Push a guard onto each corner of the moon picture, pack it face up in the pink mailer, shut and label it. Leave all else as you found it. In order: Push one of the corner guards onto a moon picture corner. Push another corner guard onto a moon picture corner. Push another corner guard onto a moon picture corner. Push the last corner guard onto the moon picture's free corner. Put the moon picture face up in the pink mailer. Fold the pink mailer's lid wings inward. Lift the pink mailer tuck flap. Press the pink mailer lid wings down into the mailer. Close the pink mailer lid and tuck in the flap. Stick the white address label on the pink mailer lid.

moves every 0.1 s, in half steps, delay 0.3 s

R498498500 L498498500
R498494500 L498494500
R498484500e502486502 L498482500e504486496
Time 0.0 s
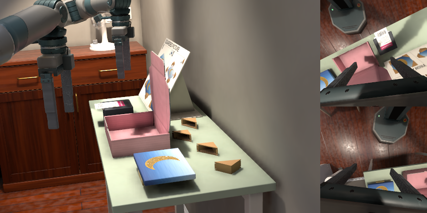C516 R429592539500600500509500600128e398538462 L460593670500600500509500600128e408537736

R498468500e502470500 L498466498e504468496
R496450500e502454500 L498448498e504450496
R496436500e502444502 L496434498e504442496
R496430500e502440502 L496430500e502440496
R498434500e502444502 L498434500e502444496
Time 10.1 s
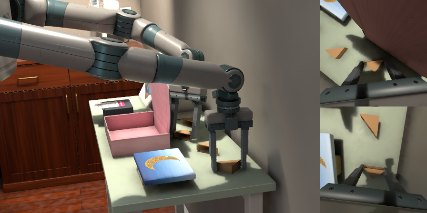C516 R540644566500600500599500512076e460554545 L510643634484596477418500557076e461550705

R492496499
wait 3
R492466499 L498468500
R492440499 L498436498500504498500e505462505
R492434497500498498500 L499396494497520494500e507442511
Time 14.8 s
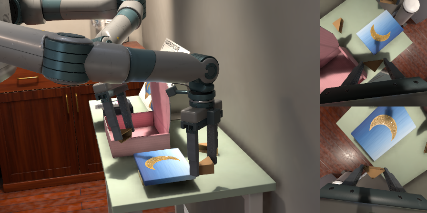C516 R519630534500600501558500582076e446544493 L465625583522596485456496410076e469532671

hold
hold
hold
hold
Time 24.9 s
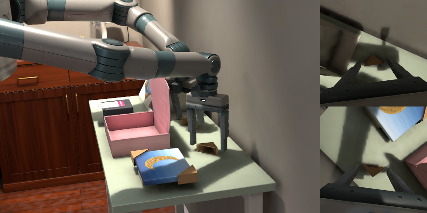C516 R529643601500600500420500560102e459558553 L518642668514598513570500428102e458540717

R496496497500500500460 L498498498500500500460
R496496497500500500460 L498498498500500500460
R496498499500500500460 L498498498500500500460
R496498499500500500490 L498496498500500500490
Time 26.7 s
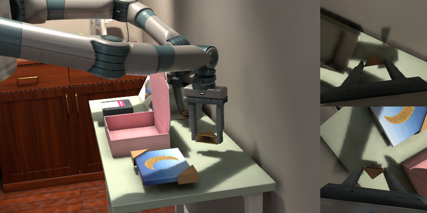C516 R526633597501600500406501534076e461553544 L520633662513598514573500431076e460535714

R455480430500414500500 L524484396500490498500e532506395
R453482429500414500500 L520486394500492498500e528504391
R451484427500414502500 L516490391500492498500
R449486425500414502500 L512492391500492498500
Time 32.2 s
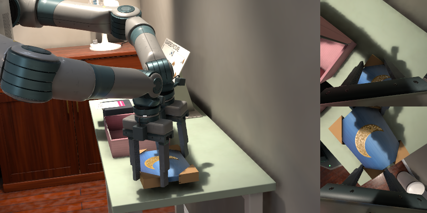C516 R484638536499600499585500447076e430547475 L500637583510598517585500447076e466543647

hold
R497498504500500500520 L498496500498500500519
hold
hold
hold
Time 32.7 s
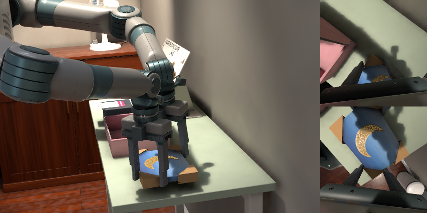C516 R484638536500600500585500447076e430547475 L500637583510598517584501446076e466543647

R498482502 L498484502
R498456502 L498458502
R498436502e501468494 L498424502
R498434502e504462497 L497398504
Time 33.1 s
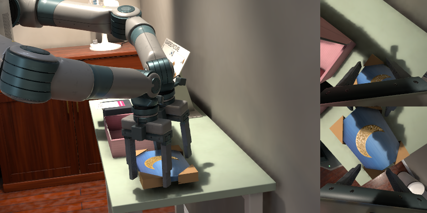C516 R483637537500600500585500447096e430547475 L500636582510598516584500446095e466543647

R498448502e504472499 L497378504
R498464502 L499370504
R498476502 L500364502e501418506
R498482500e502494502 L498364502e498420502
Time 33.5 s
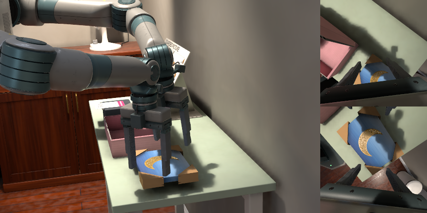C516 R483628537500600500585500447096e430541474 L500622582511598516584500446095e467534650

R498484502 L496364501e496418501
R500482502 L498362502
R497486504 L497370504
R498486502 L497380504
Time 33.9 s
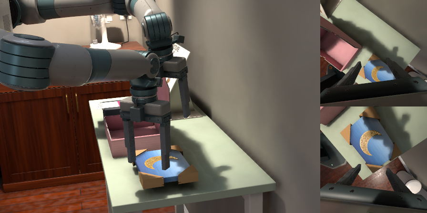C516 R483625536500600500585500447096e430539473 L501600582510598516584500446095e467520652

R498488502 L497406504
L498442502
hold
hold
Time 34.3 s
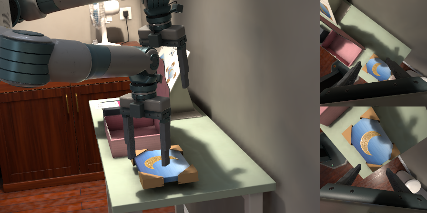C516 R483623537500600500585500447096e430538473 L500580582510598516584500446095e466509652

hold
hold
B500500501
B496496510
B489489527
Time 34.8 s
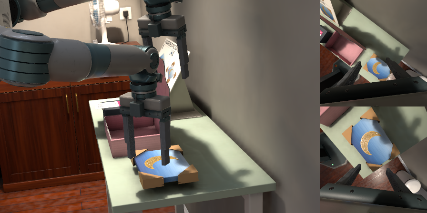C516 R483622537500600500585500447096e430538473 L501577582510598516584500446095e466507652

B482482545
B478477556
B476476560
B478477556
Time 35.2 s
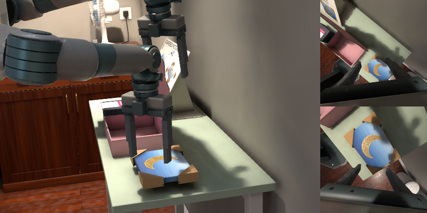C516 R485623543500600500588500453096e435538476 L499577590509598517588500453095e458507657

B483482544
B490490527
hold
hold
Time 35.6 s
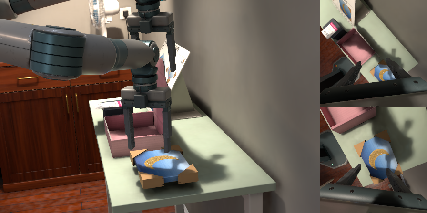C516 R484622557500600500595500468096e447538483 L490576606506598518594500467095e440507666

hold
hold
hold
hold
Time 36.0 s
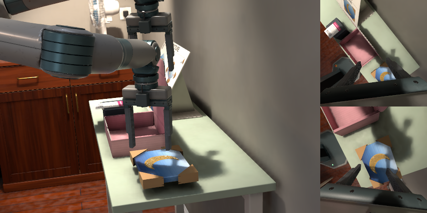C516 R484623560500600500595500469096e448538485 L490577608506598518595500469095e438507667

hold
hold
R504498489500476500500 L480512492498494499500
R509498473500452500500 L462528481496490499500
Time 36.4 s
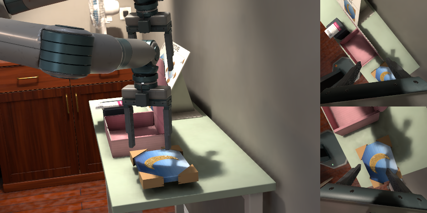C516 R484622559500600500595500469096e448538484 L489577608506598518595500469095e438507667

R514498458500432500500 L450540469494486500500
R516498455500422500497 L449546467492484499496
R519498452500420500500 L453552466492482499500
R519498452500418500494 L459556468492482499494
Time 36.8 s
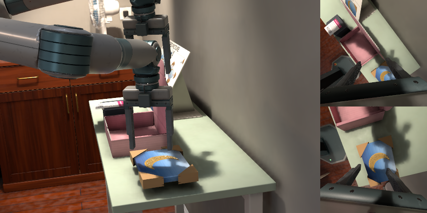C516 R485623556500600500600500490096e446538482 L485580605506598517596499473095e439509668

R519498452500418500500 L470562468493482501500
R519500452500418500492e488490482 L482564469493482501489e506542481
R519500452498418499500 L495570470493480501500
R520498450498418499489 L505572472492480499484
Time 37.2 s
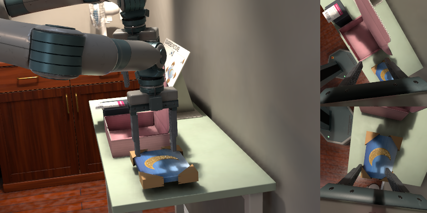C516 R489623547500600500593500536089e443537478 L478590599505599513599498483085e440515668

R522498451500418500500 L512574475492480499500
R521498452500418500486 L518574477492480499479
R519498454500418500500 L521572480491478501500
R519498454500418500485 L520572482491478501477
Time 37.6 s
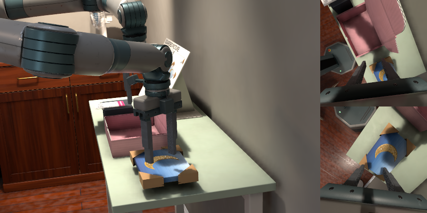C516 R493623539500600500566500575070e441535474 L479602594503600510600498495058e440523664

R517500457500418500500 L519570486491476501500e497552480
R516504459500418500490 L518568488492476499487e497550481
R513510467499424497500 L514564491492478499500e497546486
R510516474499432497500e498508499 L507558492491480501500e497544490
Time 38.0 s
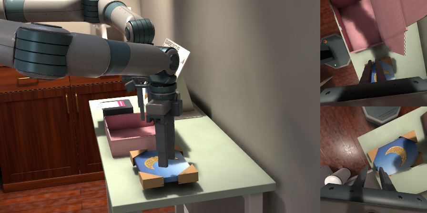C516 R496623531499600501524500597042e439535472 L483615591501600505600499508014e440533661

R506512485498452499500 L504540495494486500500e497534492
R503506493500472500500 L501522498496492500500e498522495
R498502499500488500500 L500510500498496499500
hold
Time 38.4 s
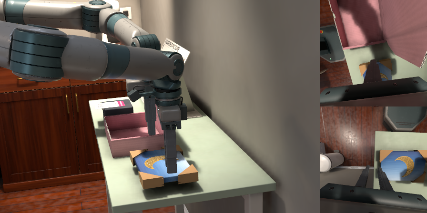C516 R499626526500600500484500599032e438535471 L485625589500600501598500520000e440539659

hold
hold
hold
R499516502500498500500 L497516501
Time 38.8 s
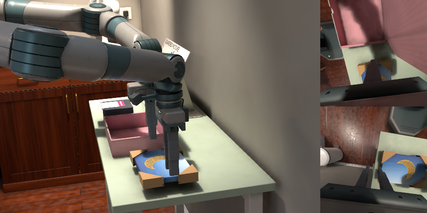C516 R499626526500600500479500598032e438536471 L485626589500600500598500522000e440541659

R500536504 L496534500500498500500
R502550505498498499500 L496550499
R502550505498498499500 L497550497
R497542507 L500542496
R496530511 L499530493
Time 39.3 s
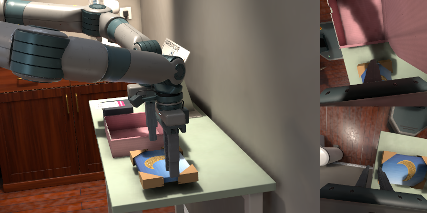C516 R499631526500600500478500597032e438538472 L485631589500600500597500522000e439544658

R493516517 L500516489
R493502517 L501502486
R492474514 L497476490
R487450512 L490450498e504468506
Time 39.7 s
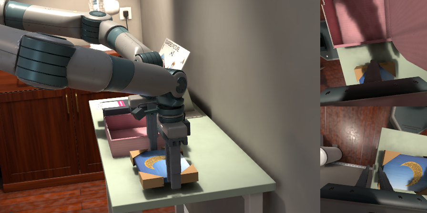C516 R499637527500600500477500597032e440541474 L485637587500600500597500523000e439548656

R463432524503502499500 L469432513498502499500
R438432542503504499500 L446432532498504499500
R429448571502504501500 L439448562
R439464598e525490529 L445464590498504499500
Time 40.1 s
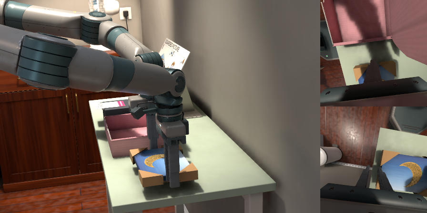C516 R498633529500600499477501597030e439538473 L485633587500600501597500523000e439544657

R454480621e546496557 L458480610
R465488630502500501500 L469490621
R470494634 L472494624e474490619
R470494634 L473494623e469488615
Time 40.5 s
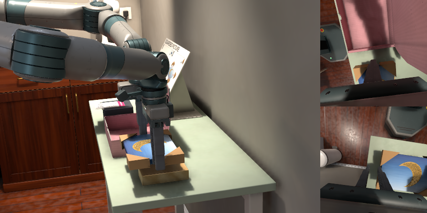C516 R488625539501600499480501598030e441536475 L476625598501600501598499520000e439538675

R470494634 L472492624e463488614
R470494634 L472494624e457490612
R471494637 L474494625e452494610
R473494638 L474494625e447494606
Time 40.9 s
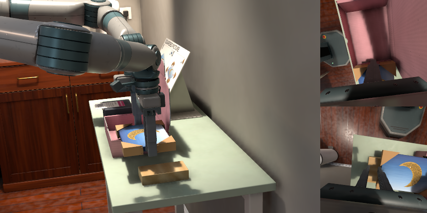C516 R483625563501600499480501598030e450537488 L472625621501600501598499520000e434536695

R473494638 L474494625e445490601
R472492635 L473494623
R472494624 L474496614
R475492611 L478494599
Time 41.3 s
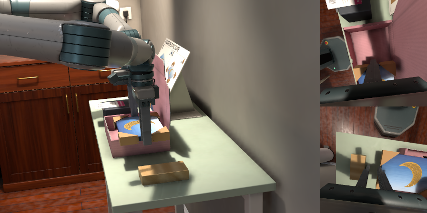C516 R480625582500600499480501598030e458538505 L468624640501600501598499520000e425535713

R481494581 L485494569
R488496551 L491496539
L494496515
hold
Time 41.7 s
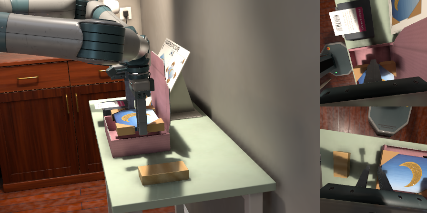C516 R476624601500600499480501598030e462540521 L464624659500600500598500520000e416533727

hold
hold
R495516507 L498516495
R495538507 L497538497
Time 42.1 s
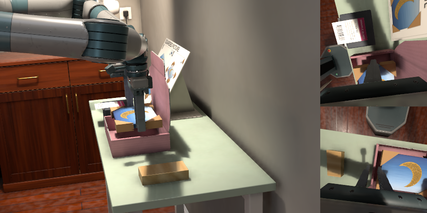C516 R475624605500600499480501598030e462540523 L464624663500600501598500520000e415533729

R495558507 L496558494
R496564505 L498564495e504538489
R498562506 L499562493e504534489
R496556505 L499556493
